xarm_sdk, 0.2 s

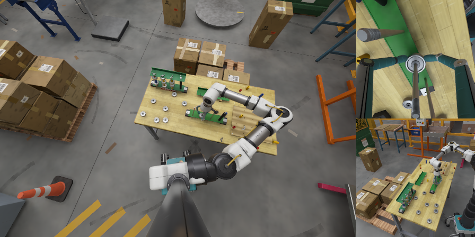R 416 -262 74, 0 0 -100, -26 97 0, 41, tips 0 -27 199, 23 13 199, -24 14 199. Base. Camera 42 -17 1048, 36 -4 -93, -13 -99 0
arm.set_servo_cartesian([416.4, -262.3, 74.3, 179.9, 0.0, -164.8])
arm.set_gripper_position(199)
arm.move_thumb(0.0, -26.8, 199.0)
arm.move_index(23.0, 13.5, 199.4)
arm.move_middle(-23.6, 13.7, 199.1)
base.move(0.0, 0.0, 0.0)

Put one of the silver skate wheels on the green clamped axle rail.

arm.set_servo_cartesian([416.7, -262.3, 49.1, 179.9, 0.1, -164.9])
arm.set_gripper_position(128)
arm.move_thumb(0.0, -13.1, 195.5)
arm.move_index(4.9, 2.2, 193.9)
arm.move_middle(-6.4, 3.9, 193.4)
